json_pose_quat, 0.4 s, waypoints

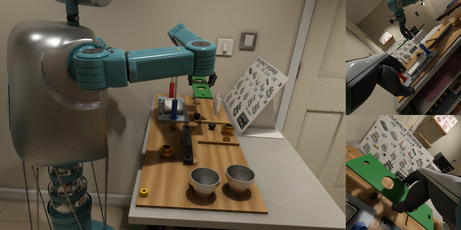R 552 -69 197, 1 2 -100, 87 -50 0, 62, tips 15 9 124, 21 86 125, 4 86 125. L 389 282 142, 30 -30 -91, -64 64 -42, 54, tips 15 -12 125, 21 -81 126, 4 -82 125. Base. Camera -124 -943 532, 49 77 -41, 86 -51 7
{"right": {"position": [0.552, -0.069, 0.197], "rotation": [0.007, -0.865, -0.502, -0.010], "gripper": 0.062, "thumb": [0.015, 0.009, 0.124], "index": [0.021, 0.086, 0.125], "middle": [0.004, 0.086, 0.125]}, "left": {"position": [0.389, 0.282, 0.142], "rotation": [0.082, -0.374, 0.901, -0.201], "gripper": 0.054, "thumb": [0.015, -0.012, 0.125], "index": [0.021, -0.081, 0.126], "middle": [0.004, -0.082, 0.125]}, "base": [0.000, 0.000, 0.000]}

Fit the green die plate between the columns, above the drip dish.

{"right": {"position": [0.540, 0.070, 0.277], "rotation": [0.001, -0.859, -0.512, -0.002], "gripper": 0.048, "thumb": [0.017, 0.043, 0.117], "index": [0.021, 0.064, 0.123], "middle": [0.004, 0.073, 0.123]}, "left": {"rotation": [0.083, -0.374, 0.901, -0.202], "thumb": [0.016, -0.012, 0.125]}}
